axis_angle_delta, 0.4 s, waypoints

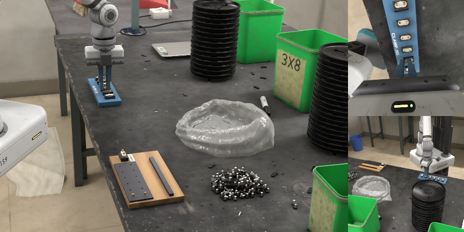R 278 340 807, 0 -1 -100, 85 53 -1, 9. Camera 919 -1003 1385, -27 87 -42, 95 31 3

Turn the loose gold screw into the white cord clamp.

position: 0.0 0.0 0.0; rotation: 0.00 0.00 1.00 50.1; gripper: 1.0
